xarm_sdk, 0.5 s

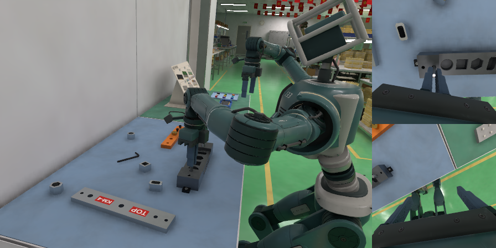R 319 -150 227, 0 0 -100, 0 -100 0, 110. L 342 326 76, 0 0 -100, 0 -100 0, 9. Base. Camera 13 987 458, 45 -83 -33, -87 -49 5
right.set_servo_cartesian([318.9, -150.3, 227.1, -180.0, 0.0, 0.0])
right.set_gripper_position(850)
left.set_servo_cartesian([341.9, 325.8, 75.8, -179.8, -0.3, 0.2])
left.set_gripper_position(66)
base.move(0.0, 0.0, 0.0)

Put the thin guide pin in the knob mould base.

left.set_servo_cartesian([341.0, 324.9, 62.9, -179.8, -0.2, 0.2])
left.set_gripper_position(0)
base.move(-0.2, -0.1, 0.0)
